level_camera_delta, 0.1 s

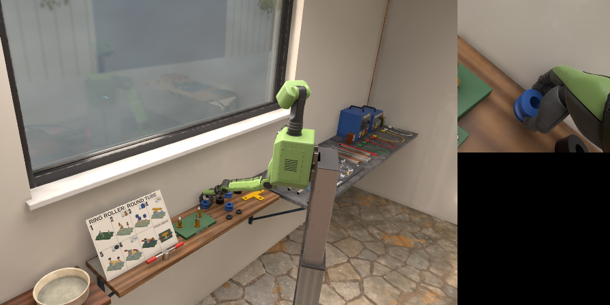R -88 1218 1978, -15 98 13, -82 -20 54, 36, tips 15 23 123, 24 76 125, 7 71 124, -10 40 59. Base. Camera 1243, 2 40 92, 100 -5 0

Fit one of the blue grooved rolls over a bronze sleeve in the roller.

R500492500502498500486t502511499i498489499m499495499r500501498 B500500500
